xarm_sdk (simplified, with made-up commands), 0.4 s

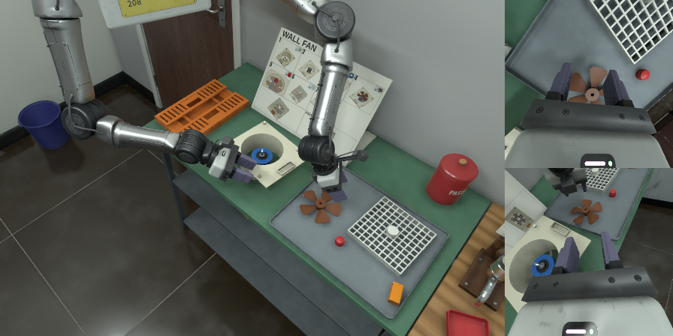R 497 88 145, 54 75 -37, 81 -58 0, 38. L 615 326 80, 29 42 -86, 83 -56 1, 54. Base. Camera 1097 -169 958, -58 26 -77, 40 91 0
right.set_servo_cartesian([497.1, 88.3, 145.2, 180.0, -68.1, 54.4])
right.set_gripper_position(345)
left.set_servo_cartesian([614.8, 325.9, 79.8, 179.3, -30.8, 56.5])
left.set_gripper_position(487)
base.move(0.0, 0.0, 0.0)

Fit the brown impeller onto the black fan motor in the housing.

right.set_servo_cartesian([497.3, 87.3, 145.1, 179.9, -68.0, 54.5])
left.set_servo_cartesian([612.5, 288.3, 71.9, 179.8, -30.7, 65.0])
left.set_gripper_position(460)
base.move(-0.1, 0.0, 0.0)
